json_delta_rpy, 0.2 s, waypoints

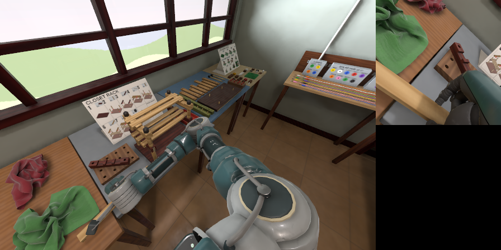R 436 37 69, 5 2 -100, 97 24 5, 12, tips 16 31 124, 15 71 125, 7 45 63, -10 43 56, -22 41 51. Base. Camera 114 -58 670, 53 -48 -70, -67 -74 0

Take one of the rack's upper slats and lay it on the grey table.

{"arm": {"position": {"x": 0.2, "y": -0.1, "z": -17.3}, "rotation": {"roll": 0.1, "pitch": -0.1, "yaw": -0.1}, "grip": 0.00, "thumb": {"thumb_x": 1.2, "thumb_y": 11.9, "thumb_z": -3.3}, "index": {"index_x": 1.6, "index_y": -12.1, "index_z": -3.2}, "middle": {"middle_x": 0.0, "middle_y": -0.7, "middle_z": -0.2}, "ring": {"ring_x": -0.1, "ring_y": 0.3, "ring_z": -0.2}, "little": {"little_x": 0.4, "little_y": 0.0, "little_z": 0.0}}, "base": {"forward": 0.0, "left": 0.1, "turn_left": 0.0}}
